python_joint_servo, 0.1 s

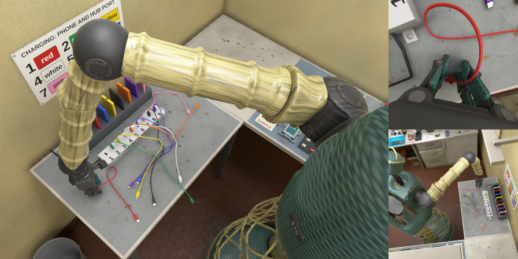R joints 109 14 0 92 -15 -21 -4, 720 -359 22, -7 -1 -100, -8 100 0, 28. Torso joints 805. Camera 506 108 1117, -17 -51 -84, -98 20 7
arm.servo_j([1.900, 0.246, -0.007, 1.599, -0.263, -0.366, -0.069])
arm.gripper.move(0.028)
torso.move(0.805)

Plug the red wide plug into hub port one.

arm.servo_j([1.905, 0.244, -0.005, 1.591, -0.261, -0.379, -0.069])
